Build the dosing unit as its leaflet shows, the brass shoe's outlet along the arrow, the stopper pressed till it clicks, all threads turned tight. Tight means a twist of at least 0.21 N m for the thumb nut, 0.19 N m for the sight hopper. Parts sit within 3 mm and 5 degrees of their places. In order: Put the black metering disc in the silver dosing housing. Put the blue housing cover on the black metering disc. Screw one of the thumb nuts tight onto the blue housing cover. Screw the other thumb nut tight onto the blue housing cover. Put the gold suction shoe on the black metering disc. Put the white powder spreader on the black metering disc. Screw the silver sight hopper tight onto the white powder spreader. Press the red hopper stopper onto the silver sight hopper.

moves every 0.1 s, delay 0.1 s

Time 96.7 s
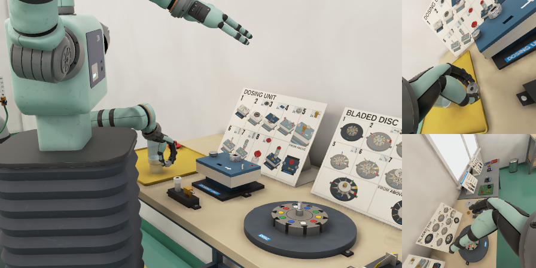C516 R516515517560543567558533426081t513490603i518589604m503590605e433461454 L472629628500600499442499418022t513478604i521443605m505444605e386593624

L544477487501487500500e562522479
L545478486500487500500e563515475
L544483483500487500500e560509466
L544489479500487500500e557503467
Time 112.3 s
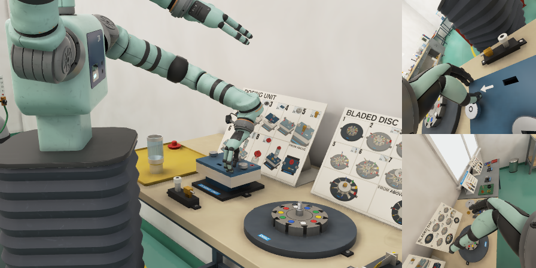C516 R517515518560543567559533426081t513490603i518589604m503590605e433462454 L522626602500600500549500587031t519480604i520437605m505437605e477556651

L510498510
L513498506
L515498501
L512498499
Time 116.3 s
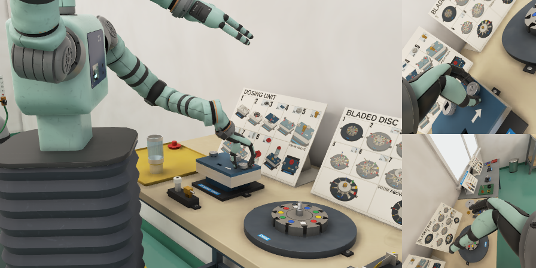C516 R517515517560543567558533426081t513490603i518589604m503590605e433461454 L530626605500600500407500464035t513484605i520437605m505437605e457576653

Lt500495500i500504500m500504500
L500499500t500495500m500504500
L499499500t500500499i500504500m500505500
Lt500500499i500504500m500504500
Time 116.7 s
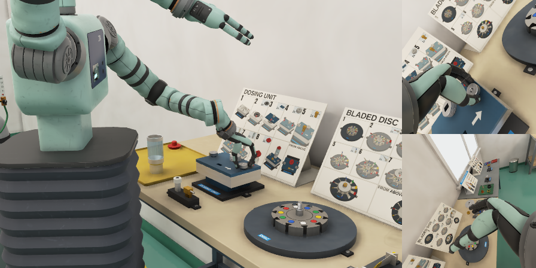C516 R517516517560543567558533426081t513490603i518589604m503590605e433461454 L530626605500600500407500464029t512482605i520440605m505440605e458576652

Li500504500m500504500
Li500504500m500502500
Lt500501500i500504500m500499500
Li500504500
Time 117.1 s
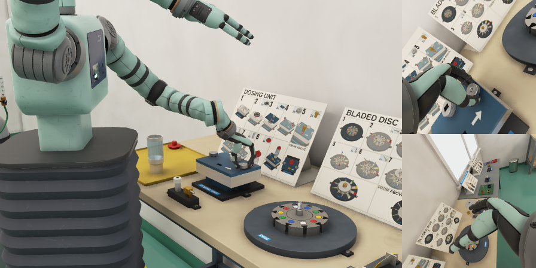C516 R517516517560543567558533426081t513490603i518589604m503590605e433461454 L530626605500600500407500464026t512483604i520445605m505444605e458576652

Lt501494500i500502500m500503499
Lt502483497i499507498m500509497
Lt502483496
L499498500500503500500t501483496i498508497m500508497
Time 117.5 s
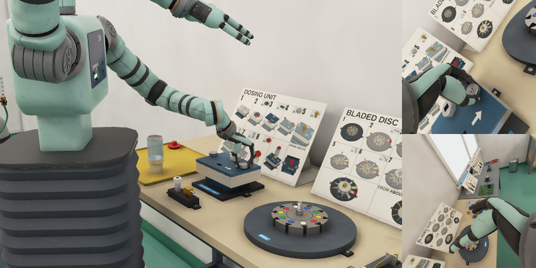C516 R517516517560543567558533426081t513490603i518589604m503590605e433461454 L530626605500600500407500464023t513481604i520446605m505445605e458576652

L499498500500519500500t502480494i498510496m500510496
L499498500500533500500t502477493i498512496m499512496
L499498500500525500500t502474491i498513495m499513495
L499498501t502471489i498514495m499514494
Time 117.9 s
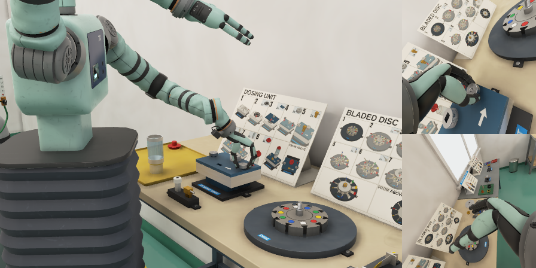C516 R517516517560543567559533426081t513490603i518589604m503590605e433461454 L530626605500600501400500493022t514480604i520447605m505445605e458571658

Lt501469487i498515494m500514493
L499498500500501500500t501468486i498516493m500515493
hold
Lt499475491i498513496m500512495
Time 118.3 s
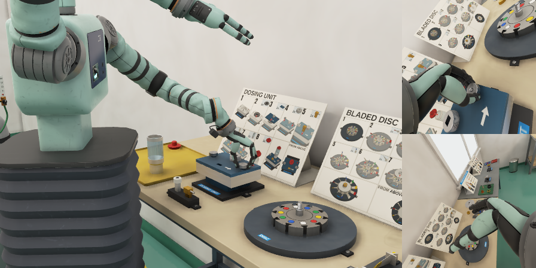C516 R517516517560543567558533426081t513490603i518589604m503590605e433461454 L530626605500600500400500498021t515480604i520447605m505446605e458569660

Lt498478493i498511497m500510496
L499498500500512500500
L498499500500534500500i498511496
L499499501500537500500t500474491i498513495m500513495
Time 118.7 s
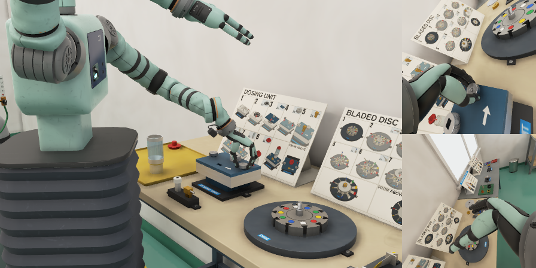C516 R517516517560543567559533426081t513490603i518589604m503590605e433461454 L530626605500600501402500521022t513480604i520447605m505445605e459564663

L499498502499520500500t501471488i498514494m500514493
Lt501468486i498516493m499516492
L499498501500501500500
Li497515494
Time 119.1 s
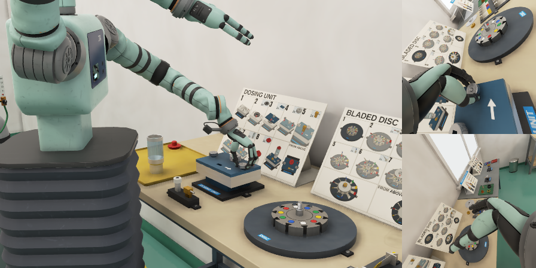C516 R517516517560543567558533426081t513490603i518589604m503590605e433461454 L530626605500600500407500538021t513480604i521447605m505445605e460560665

L499498501500508500500
L499499500500522500500
L500498501500523500500
L500498502500512500500e508485502
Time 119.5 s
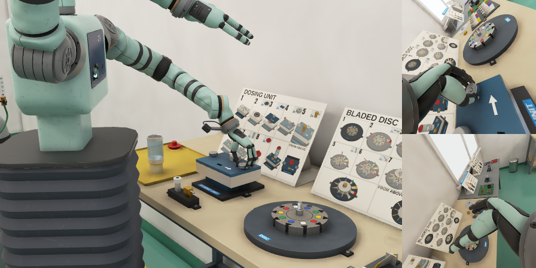C516 R517516517560543567559533426081t513490603i518589604m503590605e433461454 L530626605500600500419500558021t513479604i519446605m504445605e463555666

L500498501
hold
Lt499469487i498517493m501515493
L499498501500509500500
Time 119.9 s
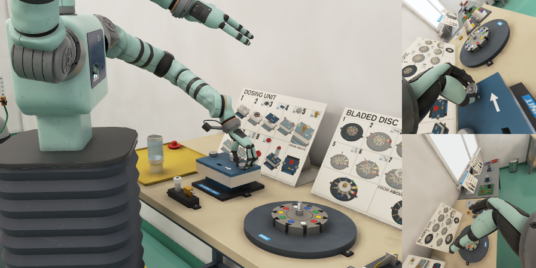C516 R517516517560543567559533426081t513490603i518589604m503590605e433461454 L530626605500600500420500560021t514479604i519446605m504445605e464553667

L499498501500523500500
L500498501500523500500
L500498501500512500500
hold
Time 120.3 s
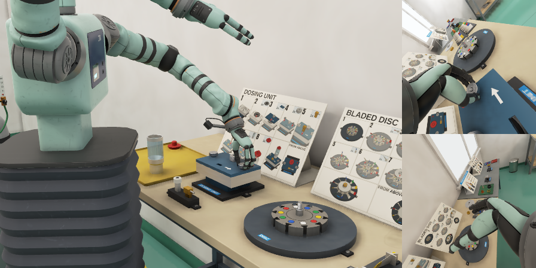C516 R517516517560543567558533426081t513490603i518589604m503590605e433461454 L530626605500600500438500578021t514479604i520446605m506445605e468548666

hold
hold
L500498501500508500500
L500498501500515500500
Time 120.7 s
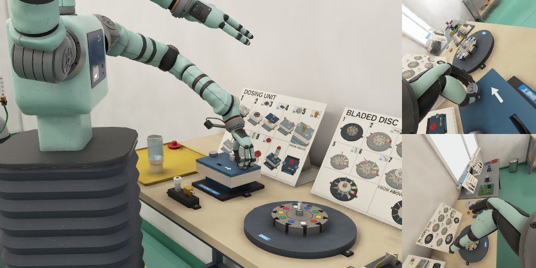C516 R517516517560543567558533426081t513490603i518589604m503590605e433461454 L530626605500600500440500580021t514479604i520446605m506445605e468548666

L500498501500511499500
Lt496469487i497516494
L499498501
L499498501500501500500
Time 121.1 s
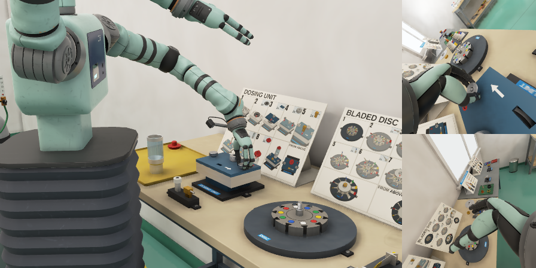C516 R517516517560543567558533426081t513490603i518589604m503590605e433461454 L530626605500600500450500586021t516479604i520446605m506445605e468549665

hold
hold
L500498502500508500500
L500498502500515500500
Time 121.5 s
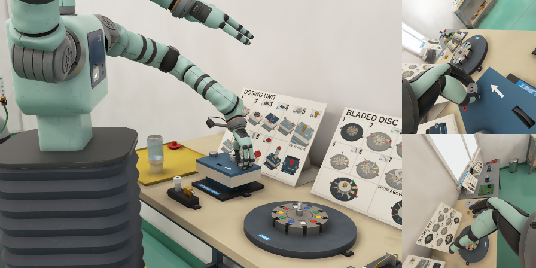C516 R517516517560543567558533426081t513490603i518589604m503590605e433461454 L530626605500600500451500587021t515479604i519446605m506445605e468549665

L499498501500511500500t494469486
hold
hold
hold
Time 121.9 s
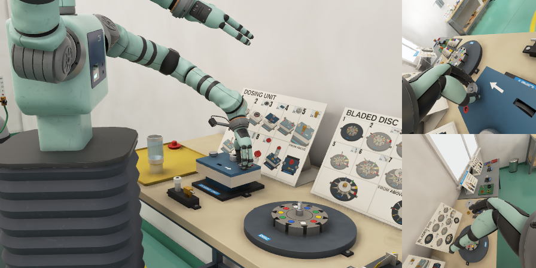C516 R517516517560543567558533426081t513490603i518589604m503590605e433461454 L530626605500600500462500593021t515479604i519445605m506445605e469551664

L500498501501509500500
L500498501501515500500t493470486
L500498501500511499500
hold
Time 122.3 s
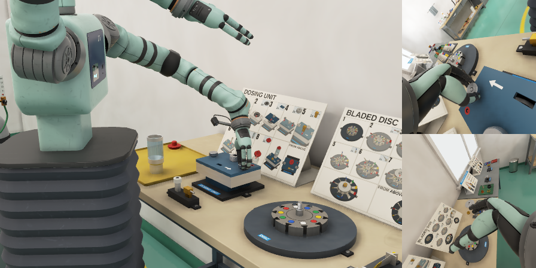C516 R517516517560543567558533426081t513490603i518589604m503590605e433461454 L530626605500600500474500596021t516479604i519445605m506445605e470552662

L500498502500502500500
Lt492470487i499517494
L500498501
Lt497477492i499513496m499512495
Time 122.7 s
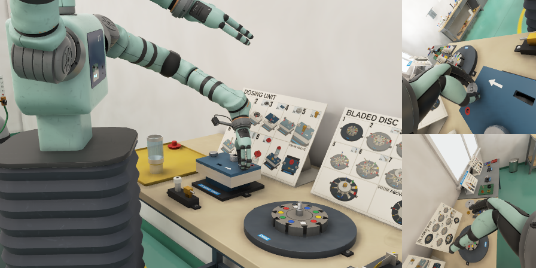C516 R517516517560543567558533426081t513490603i518589604m503590605e433461454 L530626605500600500475500597021t516478604i520445605m506445605e470552662

Lt497492498i498504499m500504499
Lt500501500i499499500m500499500
Lt499501500i499498500
Lt499502500i499498500m500498500
Lt499502500i499498500m500498500
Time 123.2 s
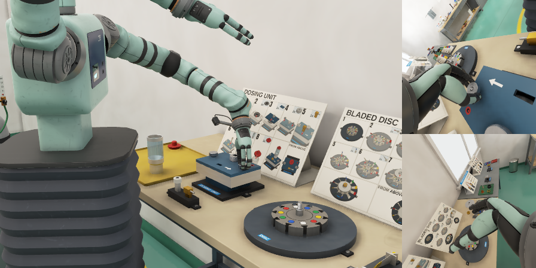C516 R517516517560543567558533426081t513490603i518589604m503590605e433461454 L530626605500600500476500597025t517480604i520443606m505443605e470552662

Lt498505500i499495500m500495500
Lt498505500i500493500m500493500
Lt497504500i501495499m500495500
hold
